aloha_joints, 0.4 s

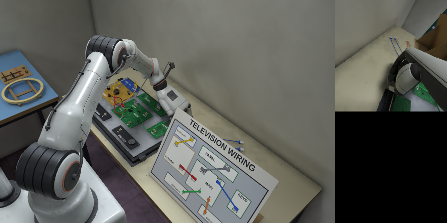R joints -33 64 70 160 -77 -11, 691 234 10, 18 0 -98, 8 -100 1, 0, tips 24 52 155, 26 78 158, 10 64 90, -14 60 80, -31 59 73. Torso joints 585. Base. Camera 9 -507 967, 47 58 -67, 78 -63 0
[-0.583, 1.114, 1.214, 2.795, -1.350, -0.198, 0.00, 0.024, 0.052, 0.155, 0.026, 0.078, 0.158, 0.010, 0.064, 0.090, -0.014, 0.060, 0.080, -0.031, 0.059, 0.073, 0.585, 0.000, 0.000, 0.000]

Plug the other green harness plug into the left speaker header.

[-0.572, 1.127, 1.190, 2.783, -1.333, -0.254, 0.00, 0.025, 0.055, 0.154, 0.027, 0.074, 0.156, 0.010, 0.063, 0.095, -0.015, 0.060, 0.084, -0.030, 0.057, 0.076, 0.585, 0.000, 0.000, 0.000]
